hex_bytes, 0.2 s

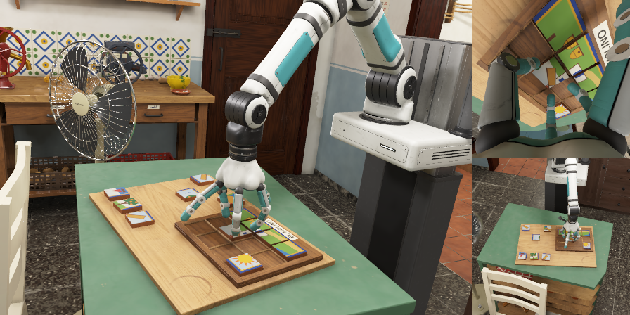R 37 442 871, 0 100 0, 55 0 -83, 67, tips 0 -43 147, 112 -36 129, 24 33 147, -24 33 147, -112 -36 129. Base. Camera 500, 3 32 95, 100 -8 0

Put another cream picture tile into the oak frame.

76E6D37AA800800800943800800800800800800800800800800800800800800800800800800
